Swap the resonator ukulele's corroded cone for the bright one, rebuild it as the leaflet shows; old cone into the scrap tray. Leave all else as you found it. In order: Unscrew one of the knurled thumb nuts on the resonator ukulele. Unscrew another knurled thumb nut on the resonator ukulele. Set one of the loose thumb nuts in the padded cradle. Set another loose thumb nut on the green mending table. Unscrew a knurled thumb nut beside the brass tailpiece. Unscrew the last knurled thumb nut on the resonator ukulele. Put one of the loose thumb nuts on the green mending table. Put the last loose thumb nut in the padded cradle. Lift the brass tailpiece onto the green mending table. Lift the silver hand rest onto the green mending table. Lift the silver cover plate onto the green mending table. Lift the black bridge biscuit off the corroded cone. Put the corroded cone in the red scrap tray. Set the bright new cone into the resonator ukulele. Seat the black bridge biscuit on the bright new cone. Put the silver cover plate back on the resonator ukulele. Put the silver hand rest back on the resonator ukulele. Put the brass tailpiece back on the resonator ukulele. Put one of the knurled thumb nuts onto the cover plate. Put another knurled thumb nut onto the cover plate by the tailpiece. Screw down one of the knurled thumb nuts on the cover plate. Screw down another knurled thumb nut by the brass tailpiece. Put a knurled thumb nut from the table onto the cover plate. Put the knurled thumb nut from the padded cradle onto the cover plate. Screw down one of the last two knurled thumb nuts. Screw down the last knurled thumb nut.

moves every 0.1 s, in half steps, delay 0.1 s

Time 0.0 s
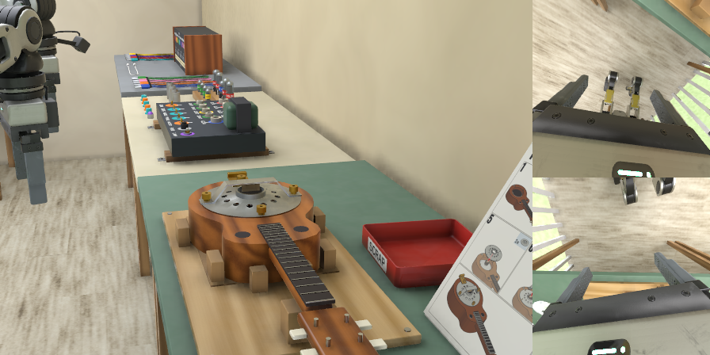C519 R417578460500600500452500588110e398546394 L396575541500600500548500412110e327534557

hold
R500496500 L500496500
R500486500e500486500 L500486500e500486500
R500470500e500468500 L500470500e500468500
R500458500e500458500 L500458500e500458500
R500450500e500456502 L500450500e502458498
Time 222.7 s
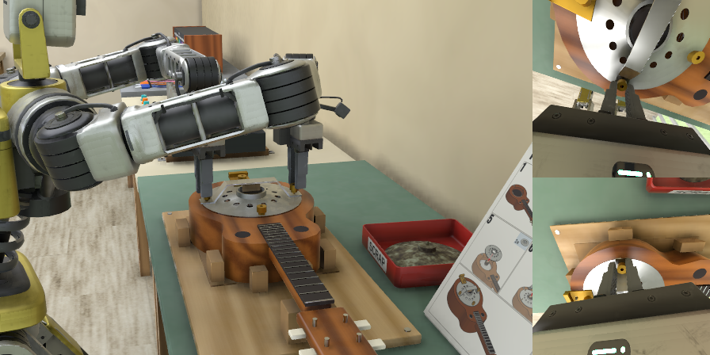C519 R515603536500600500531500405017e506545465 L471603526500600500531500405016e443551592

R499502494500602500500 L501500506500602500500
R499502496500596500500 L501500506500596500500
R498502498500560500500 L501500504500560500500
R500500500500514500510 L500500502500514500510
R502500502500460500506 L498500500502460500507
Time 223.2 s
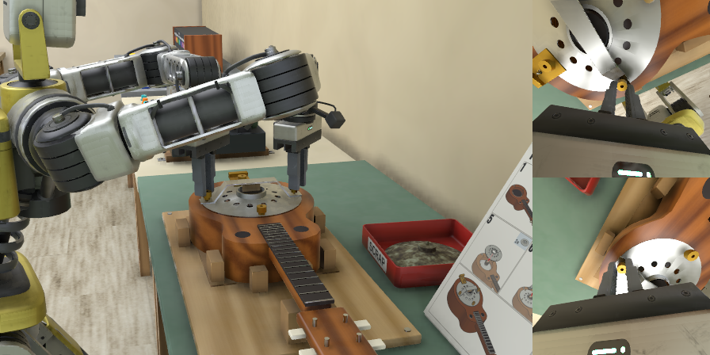C519 R514603535500600500450500414017e505542464 L471603527500600500450500414016e444554593

R501500504500418500500 L499500496502416500500e498482498
R501500504500400500500 L499500494500400500500
R501500506500396500500 L501500494500398500500
R499500506500396500500 L501500494500396500500
R497500505500396500500e502506502 L501500494500396500500
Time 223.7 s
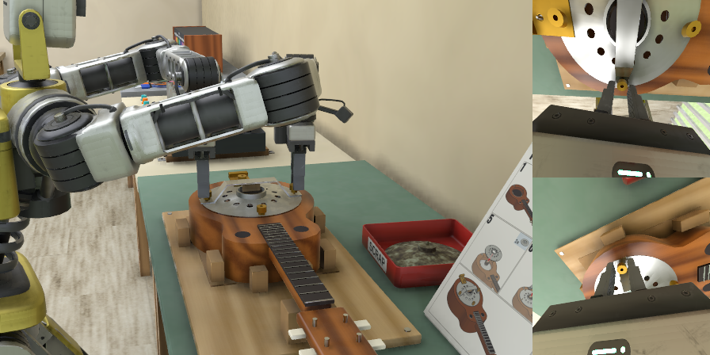C519 R515603536500600500517500401023e505545465 L471603526500600500517500401023e444551592

R497500504500396500500 L503500495498398500500
R497500504500404500500 L503500496498404500500
R498500502502442500500 L502500498500440500500
R498500500500486500477 L500500500500486500477
R502500498500540500500 L498500502500540500500
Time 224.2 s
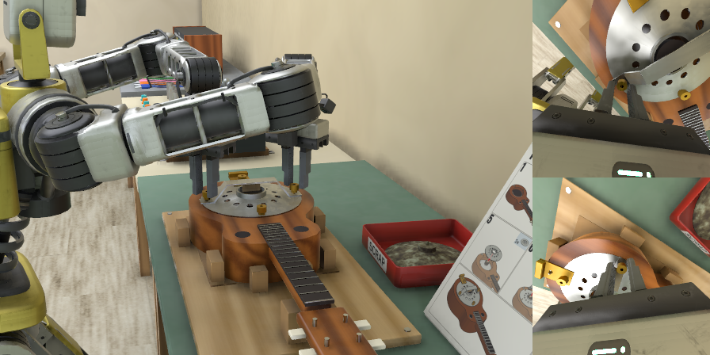C519 R514603537500600500585500447023e506547465 L472603525500600500585500447023e443548591

R504500499500584500500 L497500504500584500500
R505500497500602500500 L497500505500600500500
R503500496500604500500e496484497 L499500506500602500500e499510506
R503500495500602500500 L499500506500604500500
R501500494500602500500 L501500506500604500500
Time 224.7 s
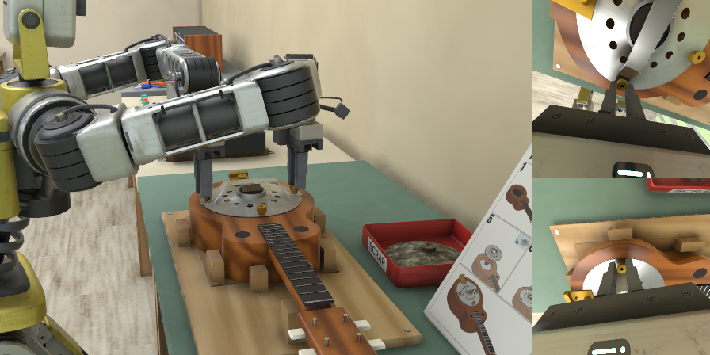C519 R514603536500600500531500405017e506545465 L471604526500600500531500405016e444551592

R501500494500604500500 L501500506500604500500
R499500496500596500500 L503500505500596500500
R500500498500560500500 L502500502500558500500
R500500498500514500510 L502500500500512500510
R502500502500460500506 L500500498500460500507
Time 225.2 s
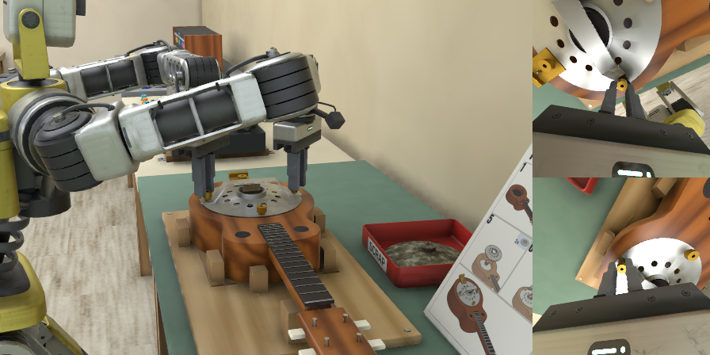C519 R514603535500600500450500414017e505543464 L471604527500600500450500413016e444554593

R501500504500418500500e501504504 L499500496500418500500
R501500504500400500500 L497500495500400500500
R501500506500396498500 L499500496500398500500
R499500506500396498500 L501500494500398500500e499480494
R497500504500396500500 L503500495500396500500
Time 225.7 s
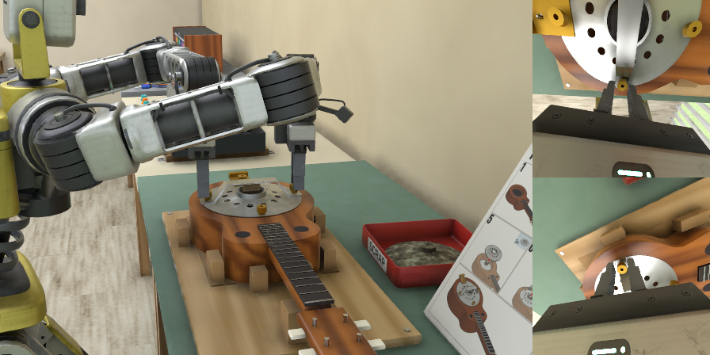C519 R515603536500600500517500401023e505545465 L471604526500600500517500401023e444552593

R497500504500396500500 L503500495500396500500
R497500504500404500500 L503500496500404500500
R498502502500442500500 L502500498500440500500
R498500502500488500477 L500500500500486500477
R502500498500540500500 L498500502500542500500
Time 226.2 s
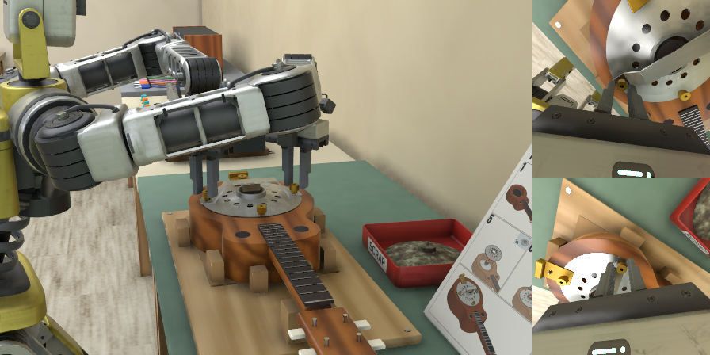C519 R514604537500600500585500447023e506548465 L472604525500600500585500448023e443548591

R503500496500582500500e496486499 L497500504498584500500
R503500496500600500500 L497500504498600500500
R503500495500604500500 L497500504500602500500
R501500494500604500500 L499500506500604500500
R501500494500604500500 L499500506500604500500
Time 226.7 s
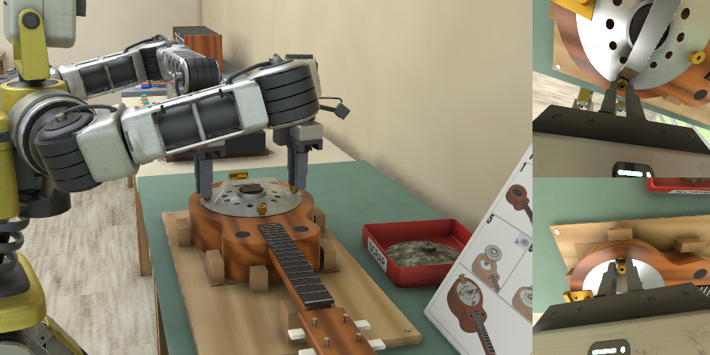C519 R514604536500600500540500408017e505545465 L471604525500600500540500408016e444551592

R499500496500602500500 L501500506500602500500e499506504
R499500496500596500500 L501500504500596500500
R498500498500560500500 L501500504500560500500
R500500500500514500510 L500500502500514500510
R502500502500460500506 L498500498502460500507
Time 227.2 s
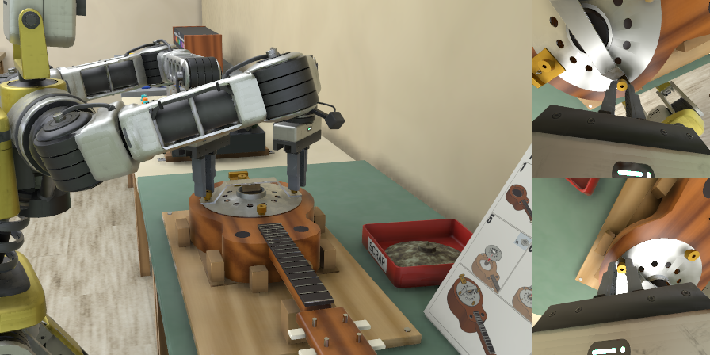C519 R514604535500600500450500414017e505543464 L471604527500600500450500414016e444554593

R501500504500416500500e502506502 L499500496500416500500
R501500504500400500500 L499500494500400500500
R501498506500398500500 L499498496500398500500
R499500506500396500500 L501500494500396500500
R497500504500396500500 L503500495500396500500
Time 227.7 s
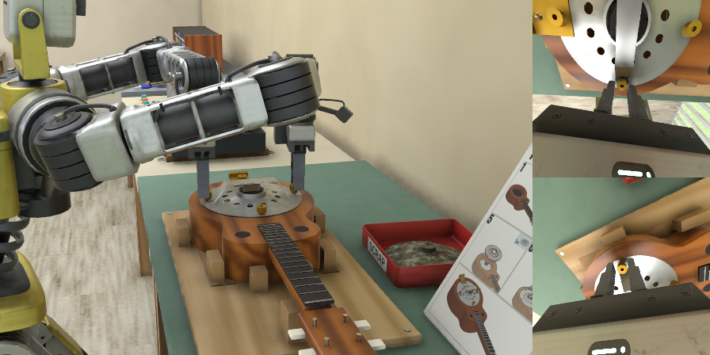C519 R515603536500600500517500401023e505545465 L471603526500600500517500401023e444551592

R497500504500396500500 L503500496500398500500
R497500504500404500500e501506504 L503500496500404500500
R498502502500442500500 L502500498500440500500
R498500502500480500500 L502500498500480500500
L500500500
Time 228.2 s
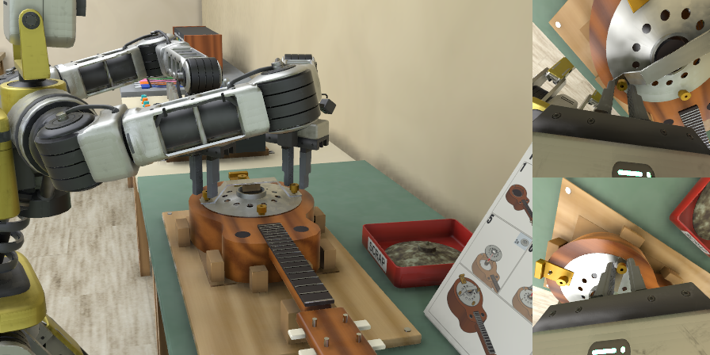C519 R514604537500600500585500447023e506547465 L472604525500600500585500447023e444548591

R500500500
hold
hold
R502500498500544500477 L498500502500544500477e500502502
R503500496500588500500 L497500504500586500500
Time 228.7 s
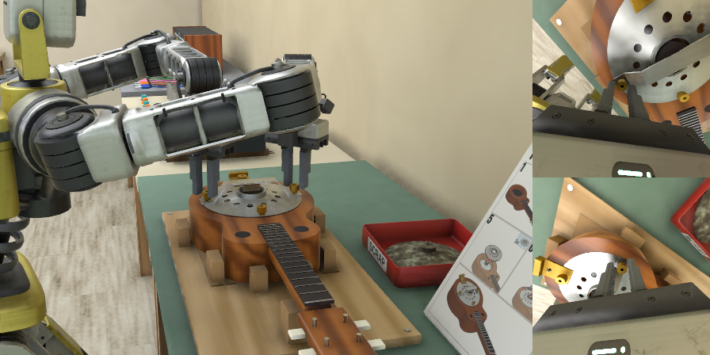C519 R514604537500600500583500445023e506547465 L472604525500600500583500445019e444548591

R503500496500602500500 L497500504500602500500
R503500495500602500500 L497500504500602500500
R501500494500602500500e496486497 L499500506500602500500
R501500494500604500500 L499500506500604500500
R499500494500604500500 L501500506500604500500
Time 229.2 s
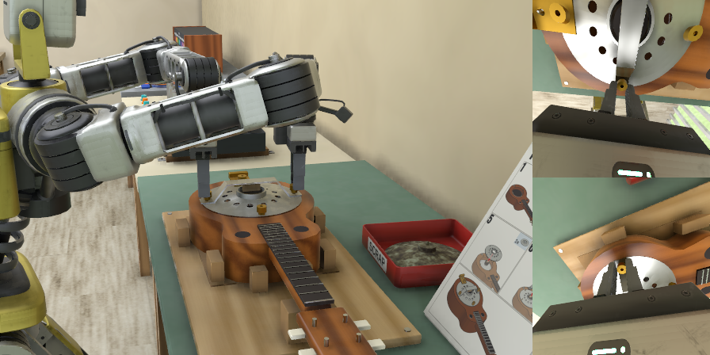C519 R515604536500600500502500400017e505545465 L471604526500600500502500400016e444552592

R499500496500596500500 L501500504500596500500
R498500498500560500500 L501500504500560500500
R500500500500514500510 L500500502500514500510
R502500502500460500506 L498500498500460500506
R501500504500416500500 L499500496500416500500e498482498
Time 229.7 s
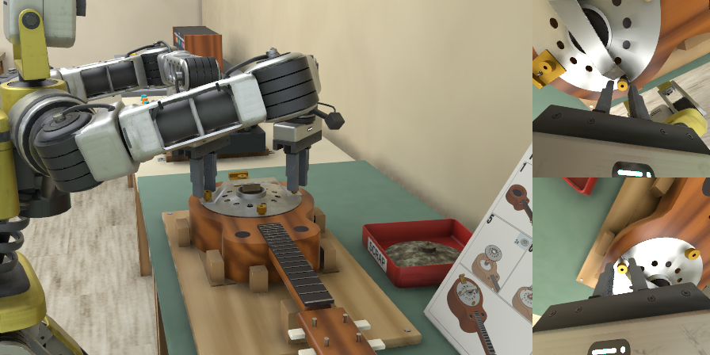C519 R514604535500600500454500411025e505543464 L471604527500600500454500411026e444555593

R501500504500398500500 L499500494500400500500
R501498506500398500500e501506504 L501500494500398500500
R499500506500398500500 L501500494500396500500
R497500505500396500500 L501500496500396500500
R497500504500396500500 L503500496498398500500
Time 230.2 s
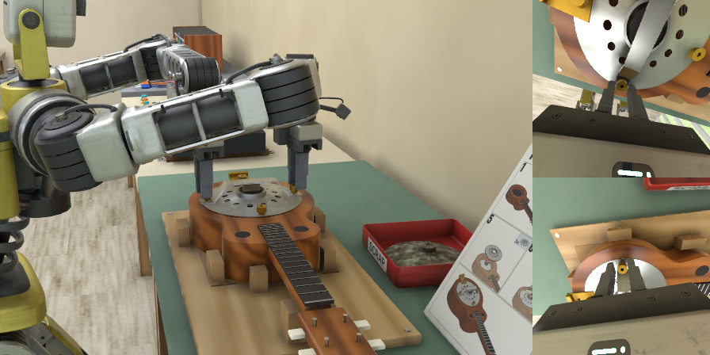C519 R515603536500600500536500407023e506545465 L471604526500600501536501407022e444551592

R497500504502404500500 L503500496498404500500
R498502502500440500500 L502500498500440500500
R500500500500486500477 L500500498500486500477
R500500498500542500500 L498500500500540500500
R503500496500584500500e496486497 L497500504500584500500
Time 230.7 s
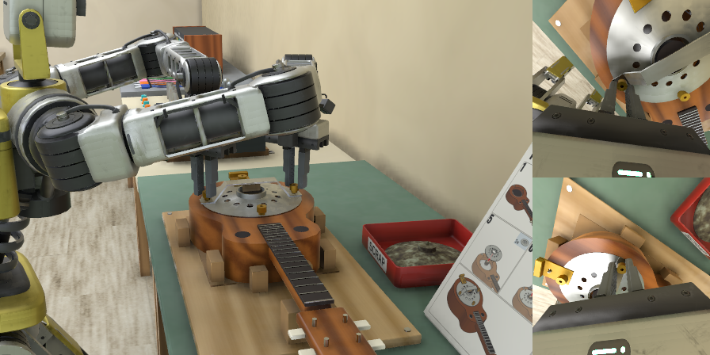C519 R514604537500600500582500443017e506548465 L472604525500600500582500443017e443548591

R503500496500600500500 L497500504500602500500
R503500496500602500500 L497500505500602500500
R501500494500604500500 L499500506500602500500e499508506
R501500494500604500500 L499500506500604500500
R499500494500602500500 L501500506500604500500
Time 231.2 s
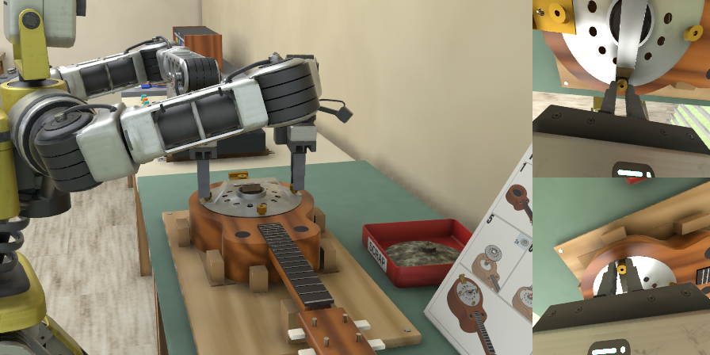C519 R515604536500600500502500400017e505545464 L471604526500600500502500400017e444552593

R499500496500596500500 L501500504500596500500
R498500498500560500500 L501500504500558500500
R500500500500514500510 L500500502500514500510
R502500502500460500506 L498500498500460500506
R501500504500418500500e501504504 L499500496500416500500
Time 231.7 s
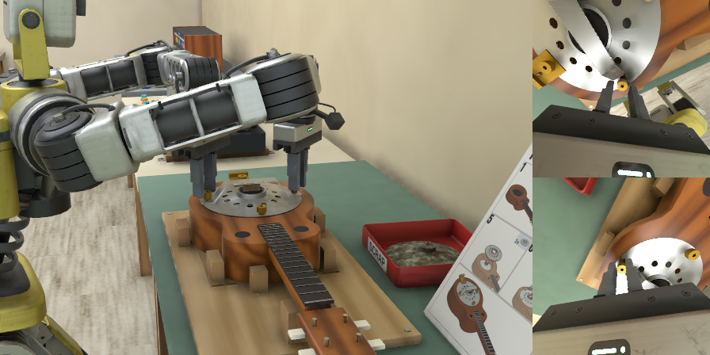C519 R514604535500600500454500411024e505543464 L471604527500600500454500411025e444554593

R501500504500400500500 L499500494500400500500
R501498506500396500500 L501498494500398500500
R499500506500396500500 L501500494500396500500
R497500505500396500500 L501500496500396500500e499482494
R497500504500398500500 L503500496500398500500
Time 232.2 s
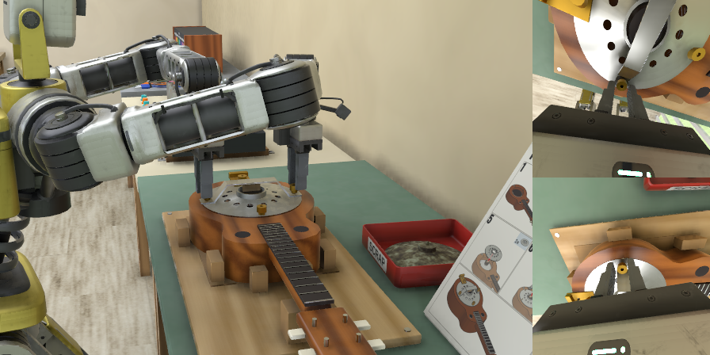C519 R514604537500600500545500411023e506546465 L471604525500600501545500411023e444551592

R495500503500404500500 L503500495498404500500
R498502502500440500500 L502500498498440500500
R500500502502486500477 L500500500500486500477
R502500498500542500500 L498500502500540500500
R503500496500584500500e496486497 L498500502500584500500
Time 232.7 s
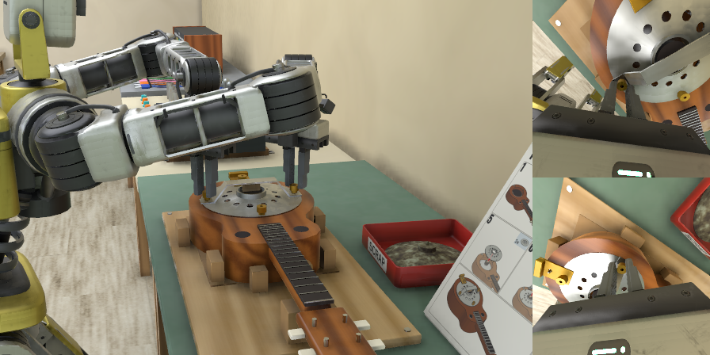C519 R514604537500600500582500443017e506548465 L472604525500600500583500444017e443548591

R503500496500600500500 L497500504500602500500
R503500495500602500500 L497500504500604500500
R501500494500604500500 L499500506500602500500
R501500494500604500500 L499500506500602500500
R499500496500602500500 L501500506500604500500
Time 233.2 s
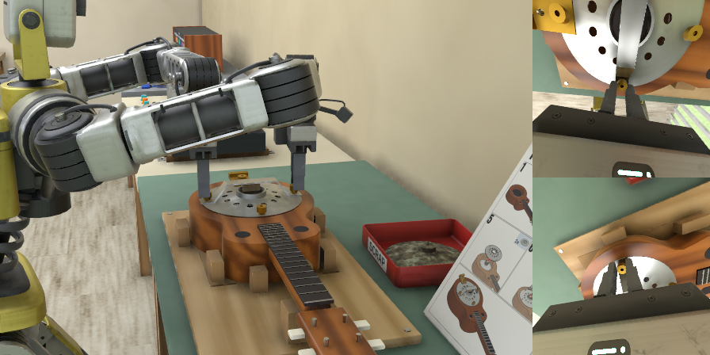C519 R515604536500600500502500400017e505545464 L471604526500600500502500400017e444552593

R499500496500596500500e495482497 L501500504500596500500e500504502
R498500498500560500500 L502500502500560500500
R500500500500514500510 L500500500500514500510
R500500502500460500506 L498500498500460500506
R501500504500416500500 L498500498500418500500
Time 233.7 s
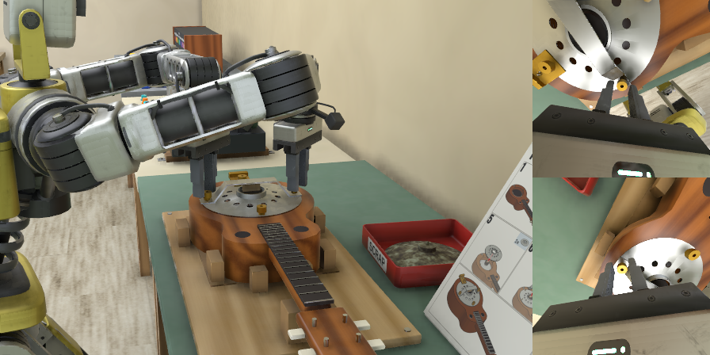C519 R514604535500600500454500411027e505542464 L471604527500600500454500411027e444554593

R501500504500400500500 L499500496500400500500
R501500504500398500500 L501500494500396500500
R499500506500396500500 L501500494500396500500
R497500505500396500500 L501500496500396500500
R497500504500398498500 L503500496500398500500
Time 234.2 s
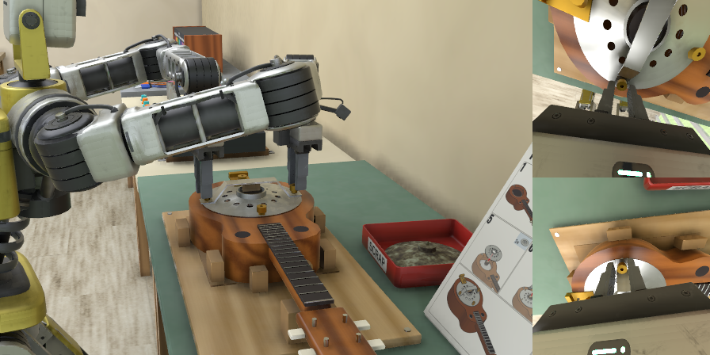C519 R514604536499600500545500411023e506546465 L471604525500600500545500411023e444551592

R497500504500404500500e501504504 L503500495500404500500
R498500502500440500500 L503500496500440500500
R500500500500486500477 L502500500500486500477
R502500498500540500500 L500500502500540500500
R503500496500584500500 L497500504500584500500
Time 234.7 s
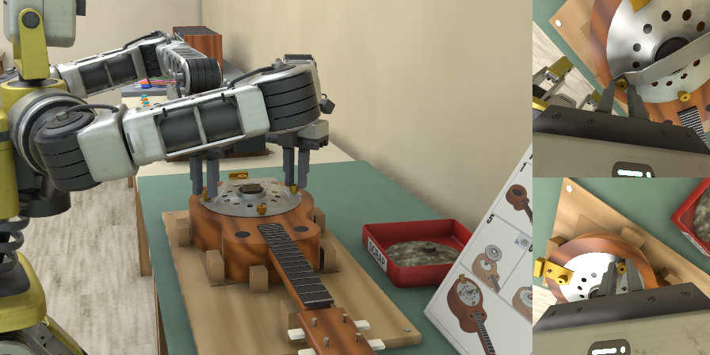C519 R514604537500600500582500443017e506547465 L472604525500600500582500443017e444549591

R503500496500602500500 L497500504498602500500
R503500496500602500500 L497500505498602500500
R501500494500602500500e497484495 L499500506500602500500e497508505
R501500494500604500500 L499500506500604500500
R499500494500604500500 L501500504500604500500
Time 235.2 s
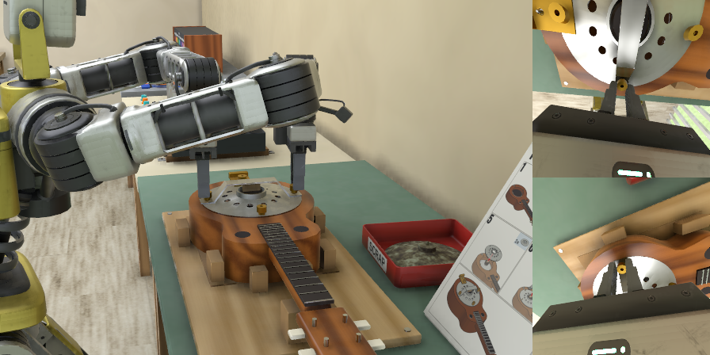C519 R515604536500600500502500400017e505545464 L471604526500600500502500400017e444552593

R499500496500596500500 L501500504500596500500
R498500498500560500500 L502500502500560500500
R500500500500514500510 L500500500500514500510
R502500502500460500506 L500500498500460500506
R501500504500416500500 L499500496500416500500
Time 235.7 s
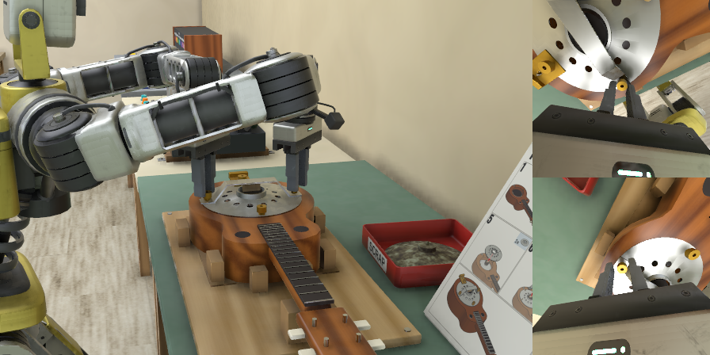C519 R514604535500600500454500411025e505543464 L471604527500600500454500411024e444555593

R501500504500400500500 L499500496500400500500
R501500504500398500500e501506504 L499500496500398500500
R499500506500396500500 L501500494500396500500
R497500505500396500500 L503500495500396500500e499480494
R497500504500396500500 L503500496500398500500
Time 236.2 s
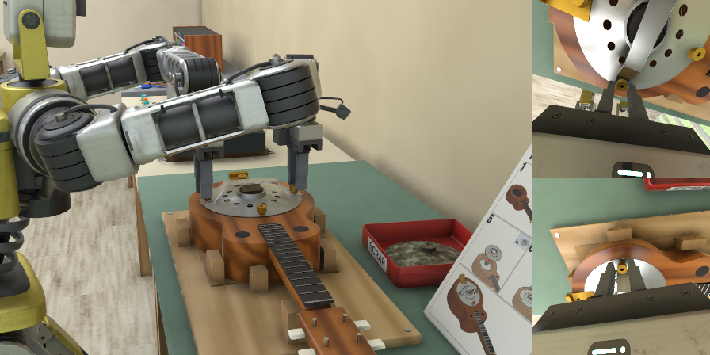C519 R514604537500600500545500411023e506545465 L471604525500600500545500411023e444552592

R497500504500404500500 L503500496500404500500
R498502502500442500500 L502500498500440500500
R498500502500480500500
hold
R500500500 L500500500500500500500
